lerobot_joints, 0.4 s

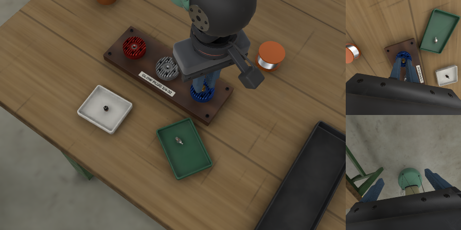R joints 105 31 -83 112 -73 98 -97, 642 3 236, 0 0 -100, 0 -100 0, 110. L joints 119 77 -122 87 96 -86 161, 722 737 54, 0 0 -100, -44 -90 0, 15. Torso joints 540. Camera 874 445 619, -25 33 -91, 76 65 3
{"right_j1.pos": 104.6, "right_j2.pos": 30.6, "right_j3.pos": -83.1, "right_j4.pos": 111.8, "right_j5.pos": -73.2, "right_j6.pos": 98.2, "right_j7.pos": -96.8, "right_grip.pos": 100, "left_j1.pos": 119.3, "left_j2.pos": 77.0, "left_j3.pos": -122.3, "left_j4.pos": 86.6, "left_j5.pos": 96.5, "left_j6.pos": -86.0, "left_j7.pos": 161.3, "left_grip.pos": 13, "t1.pos": 540.2}

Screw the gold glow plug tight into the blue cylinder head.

{"right_j1.pos": 104.6, "right_j2.pos": 30.6, "right_j3.pos": -83.1, "right_j4.pos": 111.8, "right_j5.pos": -73.2, "right_j6.pos": 98.2, "right_j7.pos": -96.8, "right_grip.pos": 100, "left_j1.pos": 118.8, "left_j2.pos": 76.8, "left_j3.pos": -122.4, "left_j4.pos": 86.5, "left_j5.pos": 96.3, "left_j6.pos": -86.0, "left_j7.pos": 162.6, "left_grip.pos": 13, "t1.pos": 540.2}
